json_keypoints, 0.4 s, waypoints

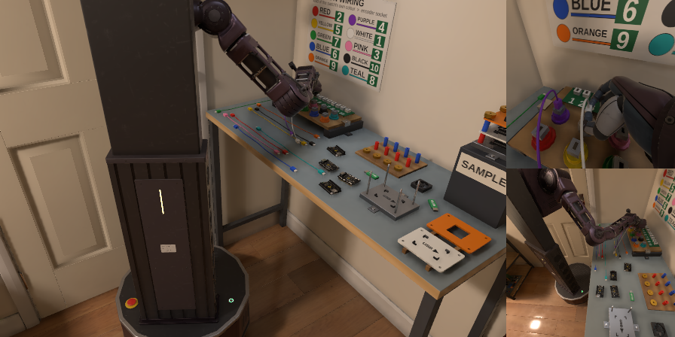R 424 -497 885, 56 26 -79, 52 -85 8, 3, tips 14 27 90, 16 48 92, 5 38 52, -9 36 46, -18 35 43. Base. Camera -1053 -221 1446, 85 -4 -53, -4 -100 1
{"arm": {"points": [357.5, -528.4, 979.9, 418.4, -487.0, 884.4, 430.4, -506.9, 886.4], "thumb": [14.3, 27.2, 90.4], "index": [15.8, 48.4, 91.9], "middle": [5.4, 37.9, 51.9], "ring": [-8.9, 36.4, 46.5], "little": [-18.3, 34.8, 42.7]}, "base": [0.0, 0.0, 0.000]}

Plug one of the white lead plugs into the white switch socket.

{"arm": {"points": [357.0, -528.9, 980.5, 418.6, -488.5, 885.3, 428.6, -505.8, 886.5], "thumb": [15.3, 35.4, 86.6], "index": [17.2, 39.5, 85.9], "middle": [5.4, 37.9, 51.8], "ring": [-8.6, 36.2, 46.5], "little": [-17.9, 34.8, 42.7]}}
